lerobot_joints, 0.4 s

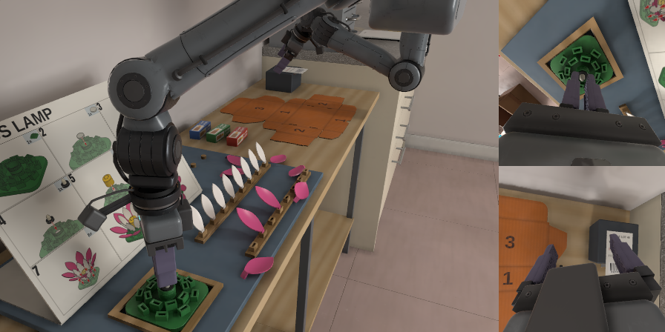R joints -5 3 -1 123 29 -80 -50, 494 -309 133, 60 -11 -79, 27 -90 33, 94. L joints 72 101 -106 77 -57 11 -62, 195 742 71, 0 0 -100, 76 -65 0, 14. Torso joints 435. Base. Camera -158 1121 512, 43 -78 -46, -88 -48 0
{"right_j1.pos": -4.8, "right_j2.pos": 3.2, "right_j3.pos": -1.3, "right_j4.pos": 123.0, "right_j5.pos": 29.1, "right_j6.pos": -79.8, "right_j7.pos": -50.3, "right_grip.pos": 100, "left_j1.pos": 71.9, "left_j2.pos": 101.2, "left_j3.pos": -106.3, "left_j4.pos": 76.7, "left_j5.pos": -57.5, "left_j6.pos": 10.7, "left_j7.pos": -62.2, "left_grip.pos": 15, "t1.pos": 435.0, "forward.pos": 0.0, "left.pos": 0.0, "turn_left.pos": 0.0}

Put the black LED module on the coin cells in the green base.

{"right_j1.pos": -4.8, "right_j2.pos": 3.1, "right_j3.pos": -1.3, "right_j4.pos": 123.0, "right_j5.pos": 29.0, "right_j6.pos": -79.8, "right_j7.pos": -50.3, "right_grip.pos": 100, "left_j1.pos": 71.9, "left_j2.pos": 101.4, "left_j3.pos": -106.0, "left_j4.pos": 77.0, "left_j5.pos": -57.8, "left_j6.pos": 10.5, "left_j7.pos": -62.2, "left_grip.pos": 0, "t1.pos": 435.1, "forward.pos": -0.1, "left.pos": 0.0, "turn_left.pos": 0.0}
